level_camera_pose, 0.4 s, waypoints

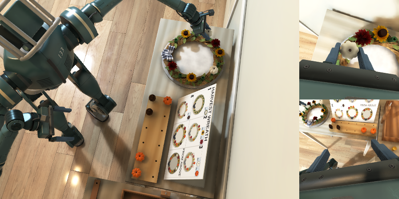R -341 1210 363, 75 65 12, 18 -3 -98, 110. L 283 1463 939, 57 82 -8, -14 0 -99, 45. Base. Camera 2336, -2 93 36, 100 2 0
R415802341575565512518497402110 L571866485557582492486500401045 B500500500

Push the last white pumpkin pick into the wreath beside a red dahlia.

L571869485557582492486500401039
